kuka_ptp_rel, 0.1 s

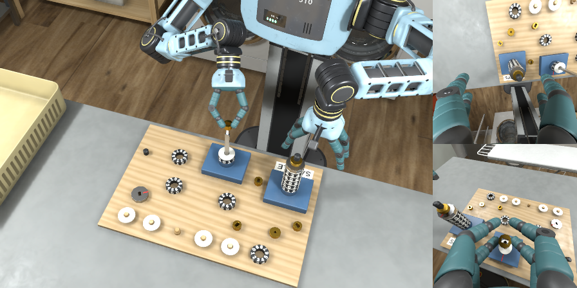R joints 43 27 -49 135 27 -95 133, 456 -24 221, 67 33 -67, 44 -90 0, 12, tips 19 -14 131, 19 14 131, -19 17 132, -19 -17 132. L joints 111 49 -96 101 -75 97 -38, 469 203 263, 0 0 -100, 0 -100 0, 112, tips 19 66 131, 19 -66 131, -19 -66 131, -19 66 131. Torso joints 731. Camera 1116 266 1111, -53 -26 -81, -44 90 0

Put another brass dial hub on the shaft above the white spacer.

R: PTP_REL {A1 -0.97, A2 0.52, A3 -0.49, A4 0.00, A5 -0.90, A6 1.04, A7 0.00}
